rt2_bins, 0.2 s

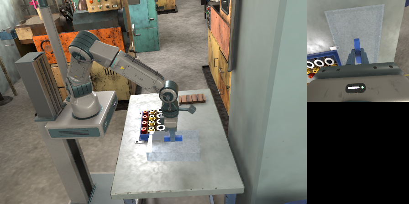R 529 -251 105, 0 0 -100, -2 -100 0, 15. Base. Camera 598 -1079 796, -14 84 -52, 99 9 -11

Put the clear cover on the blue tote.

0 124 136 142 128 128 103 233 128 128 128
